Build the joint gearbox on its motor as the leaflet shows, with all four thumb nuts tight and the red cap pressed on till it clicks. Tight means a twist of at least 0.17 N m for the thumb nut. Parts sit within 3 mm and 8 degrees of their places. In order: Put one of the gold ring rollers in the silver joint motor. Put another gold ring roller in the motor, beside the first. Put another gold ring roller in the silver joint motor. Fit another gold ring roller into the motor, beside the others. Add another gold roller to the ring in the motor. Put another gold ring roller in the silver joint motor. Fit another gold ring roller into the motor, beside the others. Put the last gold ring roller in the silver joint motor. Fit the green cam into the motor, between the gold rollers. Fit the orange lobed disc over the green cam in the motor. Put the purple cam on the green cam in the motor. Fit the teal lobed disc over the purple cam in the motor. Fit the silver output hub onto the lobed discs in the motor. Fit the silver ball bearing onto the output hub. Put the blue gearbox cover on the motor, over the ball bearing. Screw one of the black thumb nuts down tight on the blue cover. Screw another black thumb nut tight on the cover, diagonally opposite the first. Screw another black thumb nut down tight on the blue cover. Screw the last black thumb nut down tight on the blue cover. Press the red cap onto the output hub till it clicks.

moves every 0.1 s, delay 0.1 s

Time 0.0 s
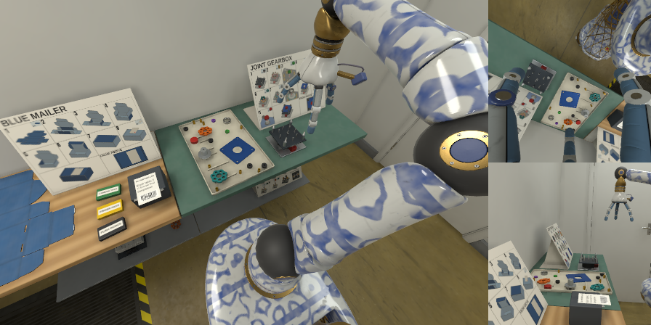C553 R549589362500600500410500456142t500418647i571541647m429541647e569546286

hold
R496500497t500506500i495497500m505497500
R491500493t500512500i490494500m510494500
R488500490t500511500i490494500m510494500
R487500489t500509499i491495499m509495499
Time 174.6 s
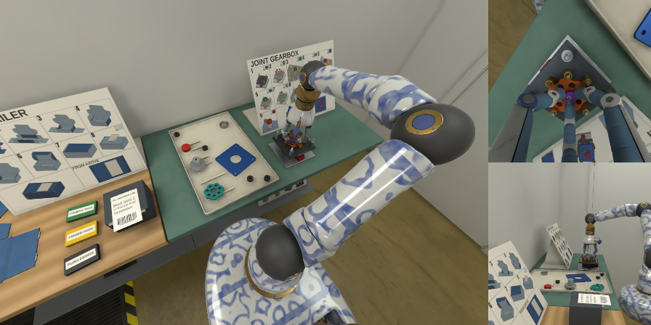C553 R553638381500600500436500577018t500483646i515509646m485509646e578558305

Rt500501500i499500500
Rt500499500i501500500m500501500
Rt500498500i502500500m499501500
Rt500498500i502501500m498501500
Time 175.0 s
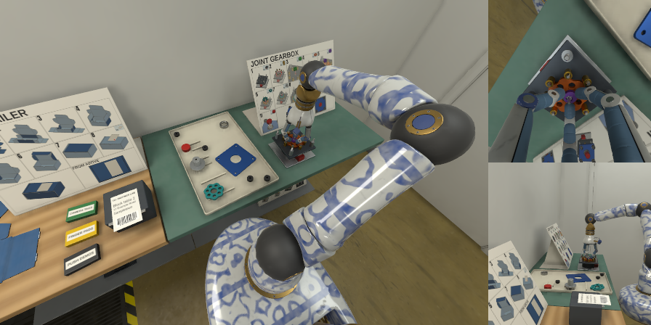C553 R553638381500600500436500577021t500482647i516509646m484510647e578558305

Rt500498500
R500499500t500498500
R500495500
R500490500
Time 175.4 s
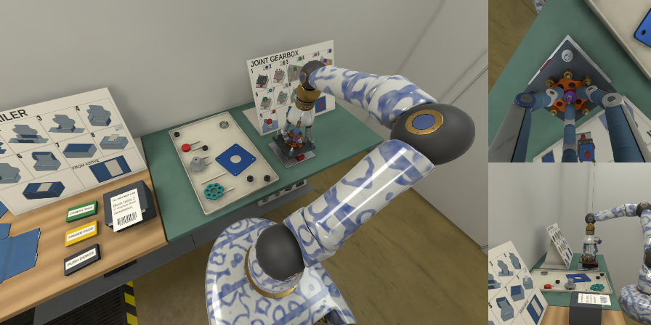C553 R553638381500600500436500577024t500480647i518510647m483510647e578558305

R500486500
R500485500
R500484500
R500485500
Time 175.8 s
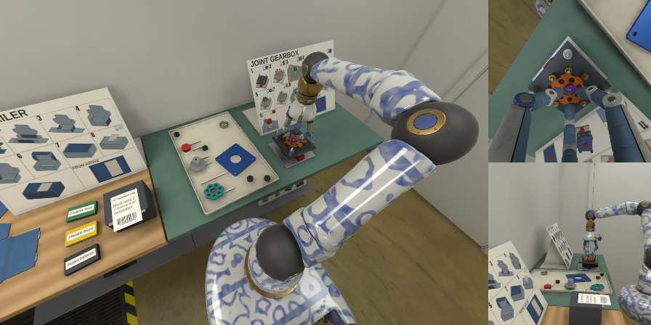C553 R554632381500600500436500577025t500480647i518510647m482510647e576556304

R500491500
R500497500
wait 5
Rt500497501i503501501m497502501
Rt500482505i515509505m484509505
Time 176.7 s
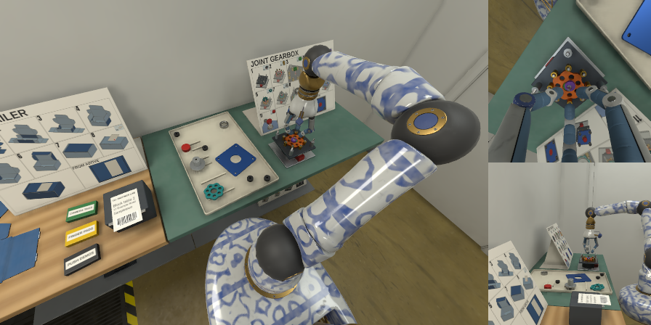C553 R554628381500600500437500577025t500480647i518510647m482510647e575555303

Rt500460505i534520505m466520505
Rt500450500i545526500m455526499
Rt500458495i539522495m462522495
Ri523513494
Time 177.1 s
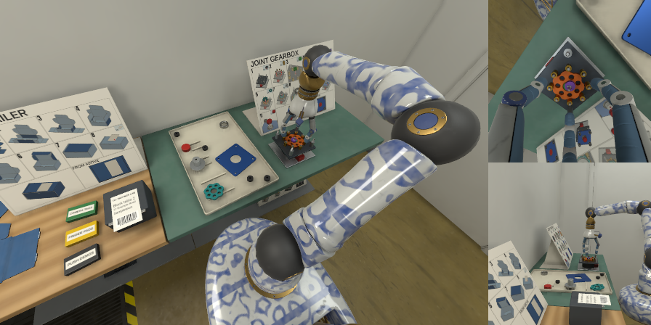C553 R554628381500600500437500577097t500442652i548528653m452528653e575555303

Rt500490496
Rt500497499
hold
hold
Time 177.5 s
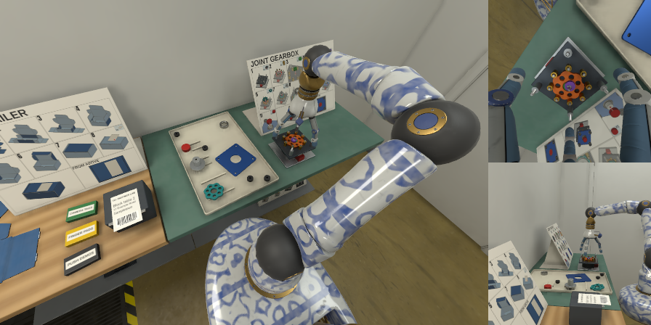C553 R554628381500600500437500577142t500418646i570541647m430541647e575555303

hold
R500496500t500507500i495497500m504497500
R499492500500501500500t500512500i490495500m509495500
R497486498500504500500t500511500i490494500m509495500e497497497
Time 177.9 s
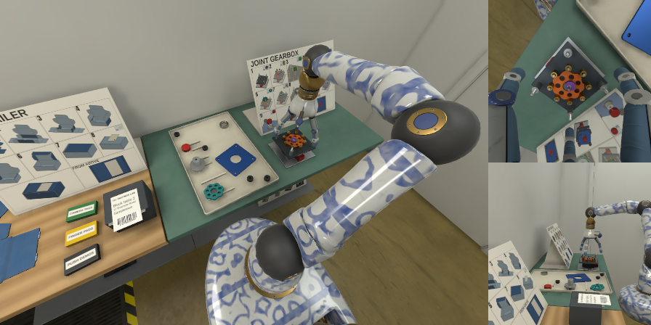C553 R554628381500600500437500577142t500420647i569540647m431540647e575555303

R494482496500507500500t500509499i491495499m508495499
R486485491501511499500t500506499i491494499m508495499
R478490486501515499500t500505500i490494500m509495500
R472495481501518499500t500505500i489494500m510494500
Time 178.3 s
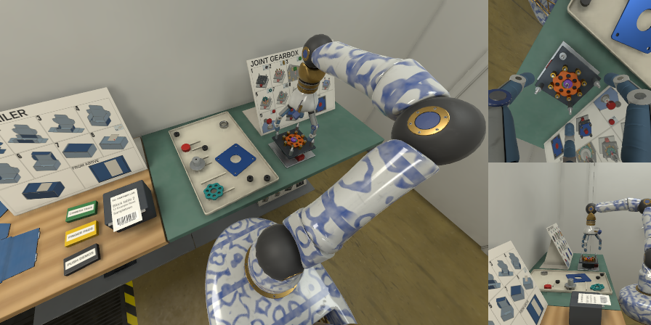C553 R549621378501600501448500585113t500434646i554531646m444532647e570549298

R469498479500519499500t500507500i489494500m510494500
R468499478500521499500t500508500i489494500m510494500
R467499478500523498500t500508500i490494497m510494500
R466500478500524498500t500508500i490494493m510494496
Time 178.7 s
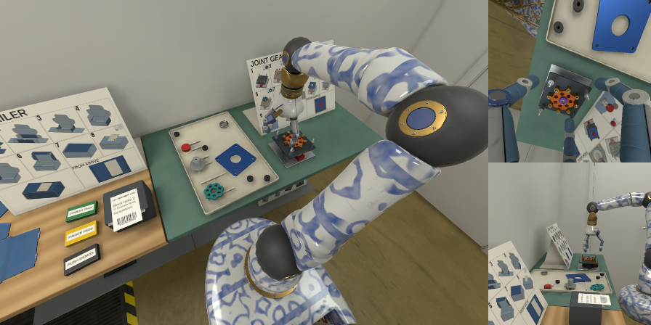C553 R536620369504600501476500597088t500443646i542524646m456525647e557540291

R467501478500525499500t500508500i490494489m510494492
R468504478500526499500t500509500i489494489m511494488e467488487
R468507479500526498500t500511496i490494493m510494490e469491490
R469510480499526498500t500512492i497498497m510495494
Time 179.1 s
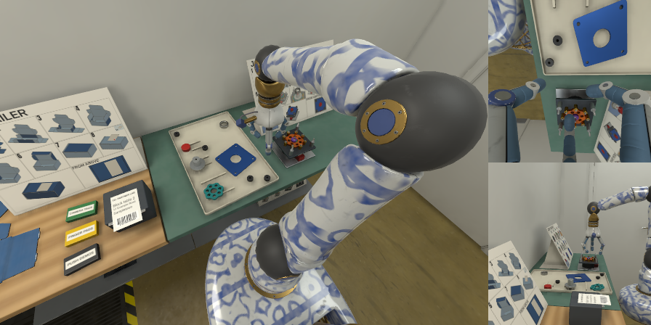C553 R521621359508600500515499599059t500453646i528516634m470517637e541535286

R469512480499526498500t500512488i497498499m503498497
R470513479499526499500t500512490i497498500m502499499
R470514479499525499500t500509494i497498500m503499500
R470514480499525499500t500507498m503499500
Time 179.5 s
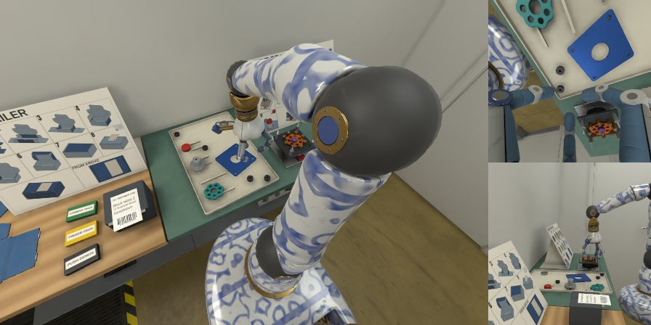C553 R508626350510599495552499585041t500470634i523513633m476514633e530533284

R470513480499524499500t500498503i494497497m506496497
R470513480499522499500t500494502i499500500m501499500
R470514480498520499500t500499499
R473514483498518500500t500505497i502501501
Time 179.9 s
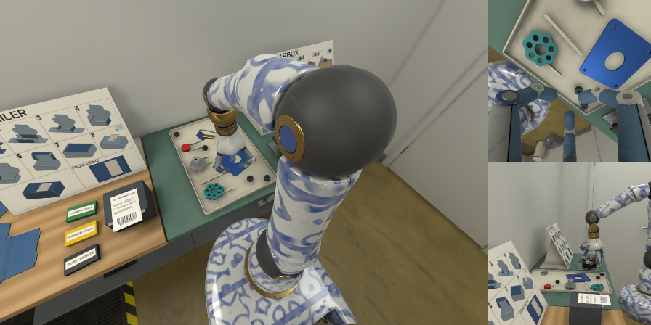C553 R494632341511599490578498562036t500469635i520512632m480512632e519533283

R477514485499515500500t500506498
R484515489499511500500
R490515493499508501500
R495512497500506501500e486502498
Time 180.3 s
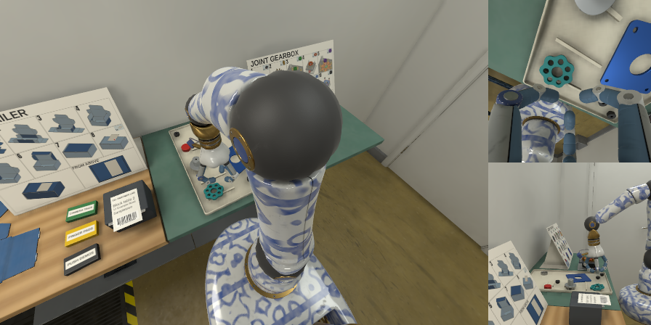C553 R485639335509599486589498545034t500475633i521512633m479512633e511534283

R499508499
R499503500500501500500
R500500500
hold
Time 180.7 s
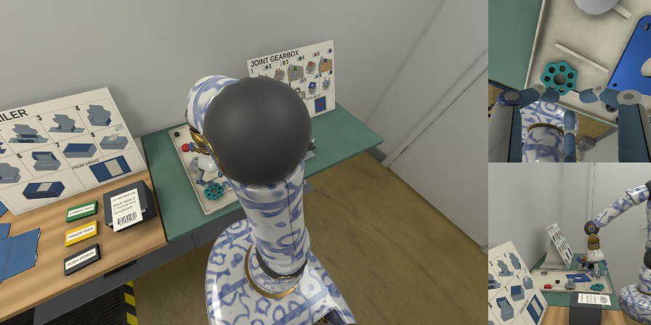C553 R484642335509599486591498541034t500475633i521512633m479512633e508535282

hold
R500500500
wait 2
R500506501500500501500
R500513502500500502500
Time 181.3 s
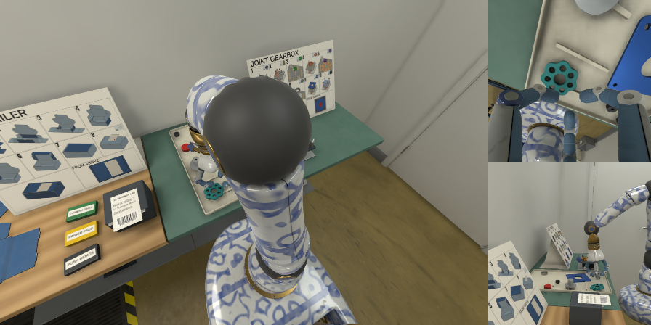C553 R484642334508599486591498541034t500475633i521512633m479512633e508535282

R500515502
R500515501
R501515500
R501514499
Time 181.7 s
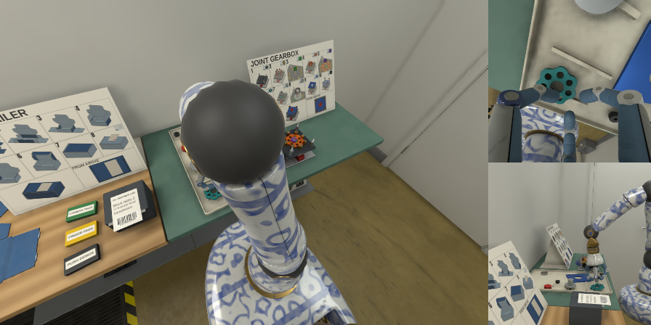C553 R484649335507599486591500541034t500475633i521512633m479512633e500537284

R501510499
R500506499
R500503500
hold
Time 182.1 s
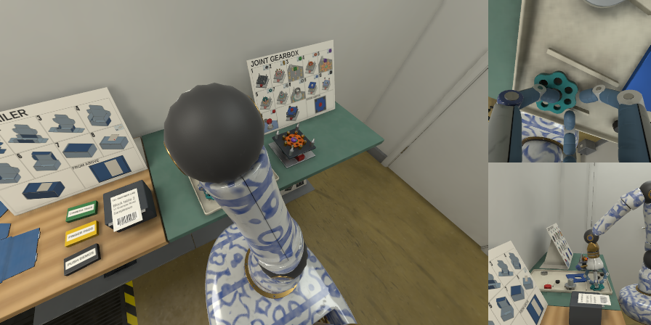C553 R484652335507599486591500541033t500475632i521512633m479512633e498538285

hold
Rt500501501i498499500m503499500
Rt500504501i496498500m505497500
hold
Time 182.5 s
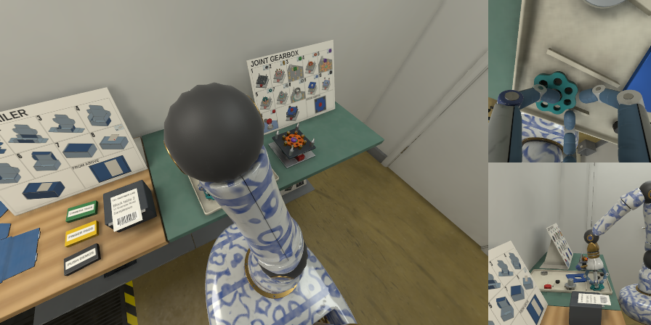C553 R484653335506599486591500541029t500477632i520511633m481511633e498538285

Rt500504501i496497500m505497500
Rt500503500i496497500m505497500
Rt500498500i496497500m502499500
Ri495498500m500500499
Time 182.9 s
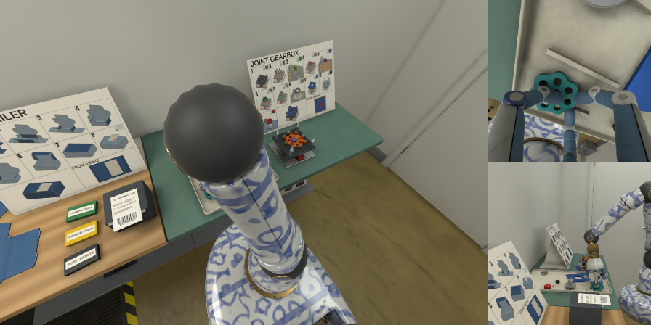C553 R484653335506599486591500541021t500480633i515509633m485509634e498538285

Rt500502499i498499499m503498498
Rt500506498i495497496m507496496
Rt500508497i495496495m508495495
Ri494496495
hold
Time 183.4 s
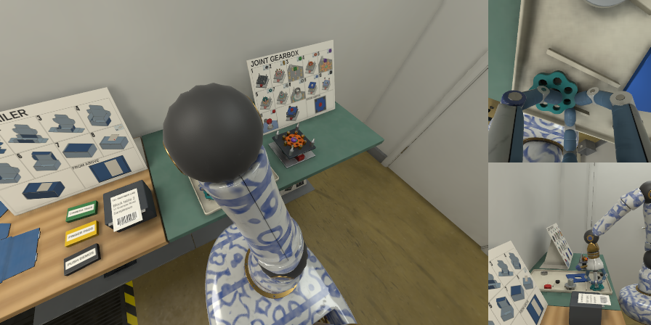C553 R484653335507599486591500541020t500480633i514509633m486509633e497538285

Rt500506497i494495495m507494495
R500497500
R500494500
R500492500
R501490500
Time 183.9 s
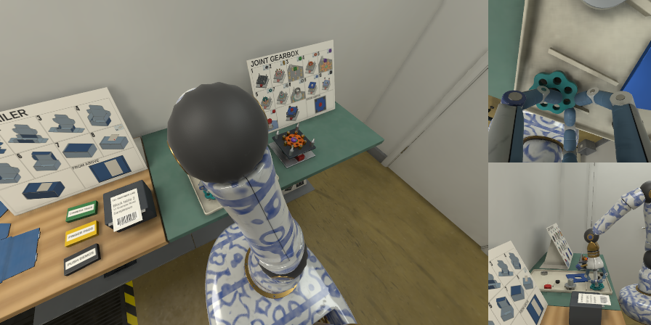C553 R484651335507599486591500541020t500479633i514509632m486509633e500537284

R501483501
R502476505500501500500
R506479517501502501500t500507496i494494495m507494495
R512486529502503501500t500508495i493494494m508493494
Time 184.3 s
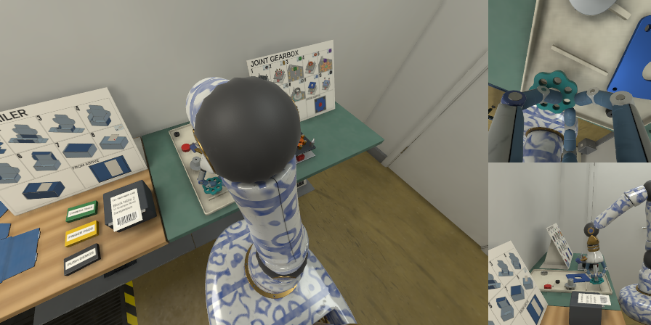C553 R485643337506599486592500540020t500479633i514508632m486509633e505535283

R516493540503504501500t500507496i494494495m507494495
R518497547504504501500i495494495m506494496
R519500549505504501500m507494495
R519501550505504501500t500508495i493493494m508493494
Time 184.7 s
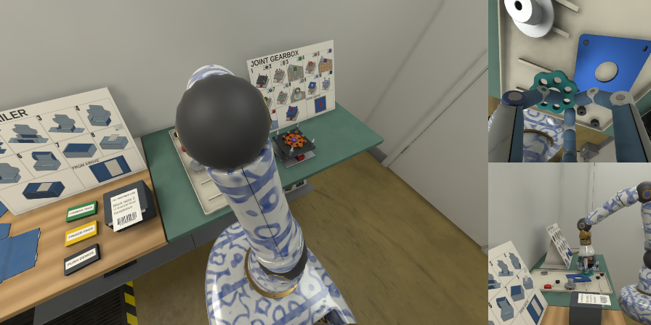C553 R494640357503600491594500534020t500479633i514508632m486509633e497539292

R519500549505504502500t500509494i492493493m509492493
R519501548505505502500t500510494i492492493
R517505541505504501500
R513511533504503501500e491515525
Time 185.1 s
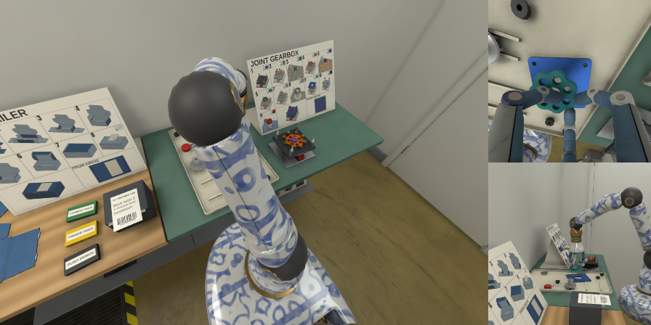C553 R501641378501600497596500528020t500479633i514508632m486509633e492546306

R508520521503502501500
R503527510
R501523503502501500500
R500515500
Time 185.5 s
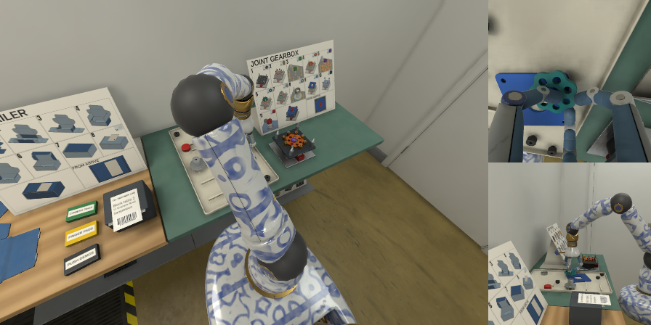C553 R504650384500600500597500525020t500479633i514508632m486509633e489551314

R499507499
Rt500507495i496494496m505494496
Rt500507496
hold
Rt500506497i497495497m504495497
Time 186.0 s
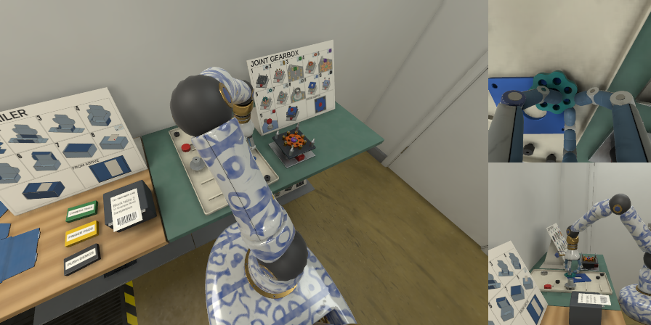C553 R503652384500600500597500525020t500479633i514508632m486509633e488551314

Rt500502499i499498499m501498499
Rt500499500i501500500m499500500
Rt500498500i501501500m499501500
Rt500497500i502501500m498501500
Rt500497500i503502500m497502500
Rt500496500i503502500m497502500
hold
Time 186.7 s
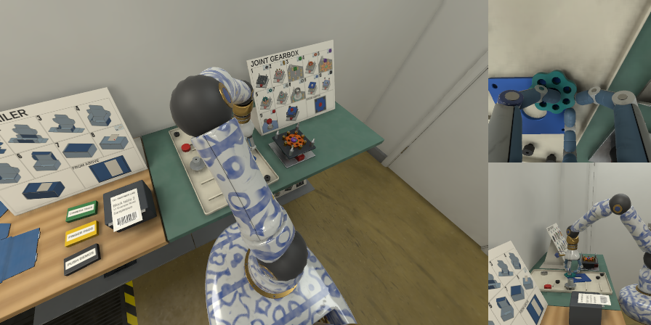C553 R503652384500600500597500525026t500476632i517510632m483510633e488551314

Ri502501500m498501500
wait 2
R501499500
R502499500
R502498501t500501500i501501500m499501500
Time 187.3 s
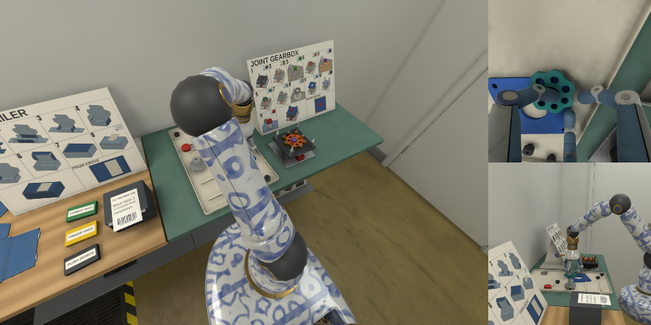C553 R504652384500600500597500525031t500474632i519511632m481512633e488551314

R501495501t500503500m499500500
R501490500
R500485500
R499483500
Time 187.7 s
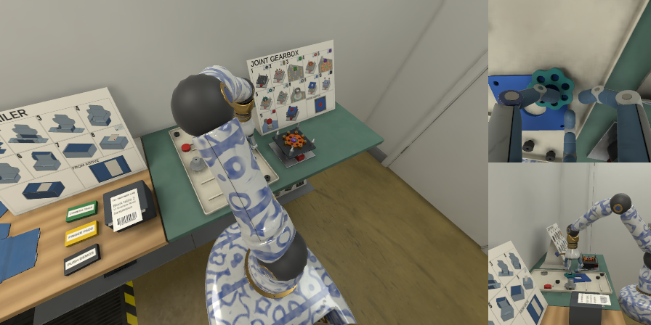C553 R504649384500600500597500525030t500476632i520512632m480512633e490550312

R500485500
R501491500
R500497500
hold
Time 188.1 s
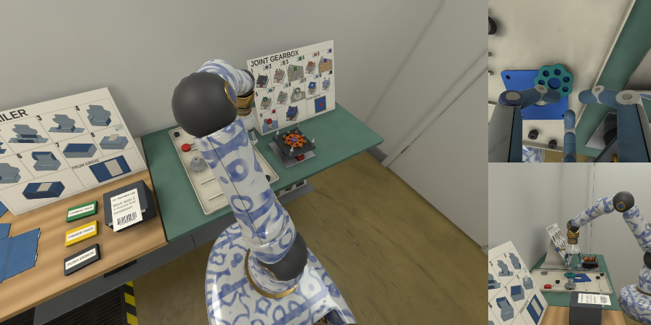C553 R504644384500600500597500525030t500476632i520512632m480512633e490549311

hold
Ri501500501m499500500
Rt500493506i507503506m494504505
Rt500479513i522512514m478513514
Rt500459515i536521515m464521515
Rt500455508i542524507m458524507
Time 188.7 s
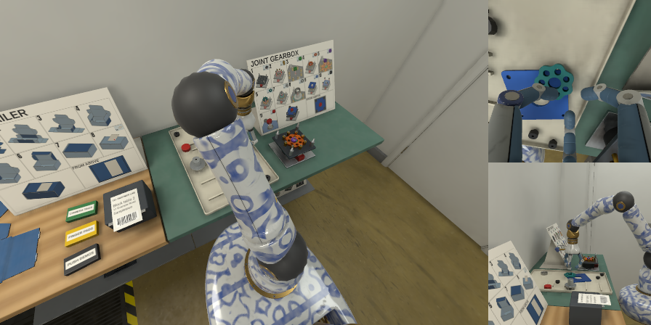C553 R504644384500600500597500525061t500462643i533519644m467520644e490549311

Rt500465501i528516501m472516501
Rt500481497i516510497m483509497
Rt500492498
Ri503502499
